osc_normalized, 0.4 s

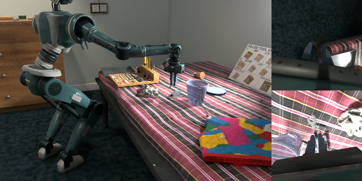R 337 -700 107, 0 -1 -100, -16 99 -1, 10. L 459 314 182, 34 0 -94, 60 -77 22, 28. Base. Camera -863 -1469 575, 70 63 -34, 67 -75 0

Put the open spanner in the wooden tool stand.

[0.029, 0.176, -0.007, 0.000, 0.000, 0.332, 1.00, 0.000, 0.000, 0.000, 0.000, 0.000, 0.000, 0.48, 0.000, 0.000, 0.000]
